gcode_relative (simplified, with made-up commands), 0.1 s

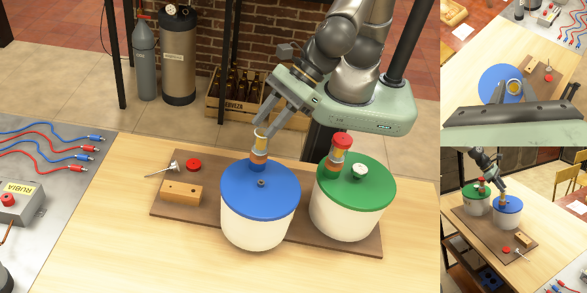R 544 -258 271, 41 -48 -78, -76 -65 0, 35. Base. Camera 1199 -260 803, -73 -10 -68, -18 98 6

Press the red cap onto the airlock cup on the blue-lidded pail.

G4 P0
